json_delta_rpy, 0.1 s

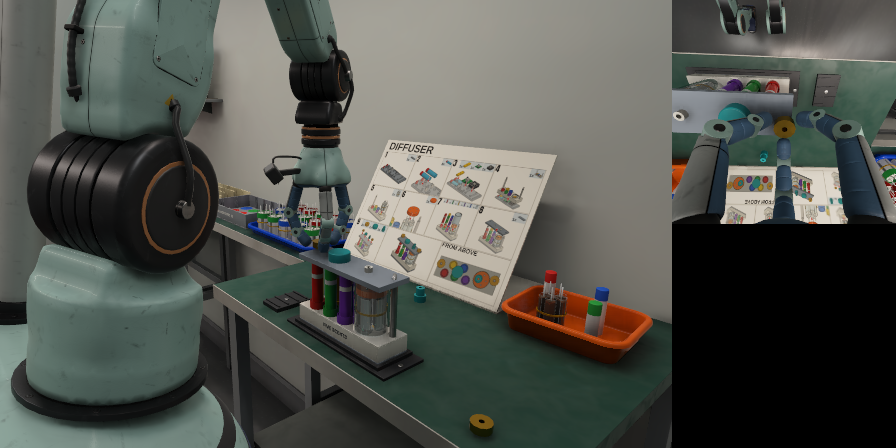R 296 135 142, 0 1 -100, 49 87 1, 32, tips 0 -24 146, 21 12 147, -21 12 146. Base. Camera -169 -441 360, 63 73 -25, 76 -65 0

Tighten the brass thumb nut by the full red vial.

{"arm": {"rotation": {"roll": -0.1, "pitch": 0.0, "yaw": 11.6}}}
